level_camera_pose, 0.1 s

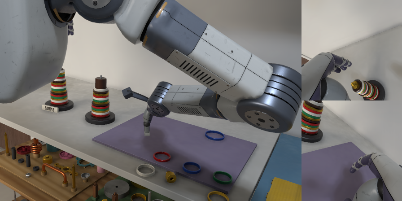R 16 396 882, -17 95 26, 10 -24 96, 80, tips 16 15 108, 21 88 126, 4 131 118, -15 128 112, -33 115 94. L -327 131 1126, 0 100 0, -14 0 -99, 96, tips 15 12 123, 21 -106 124, 4 -106 125, -13 -107 122, -28 -104 102. Base. Camera 468, 2 32 95, 100 -7 0
R504599471483595526510476596080t500500500i500500500m500500500r500500500l500500500 L418533531500600500486500401096t500500500i500500500m500500500r500500500l500500500 B500500500

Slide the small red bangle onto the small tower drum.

R512603459484595525508476597080
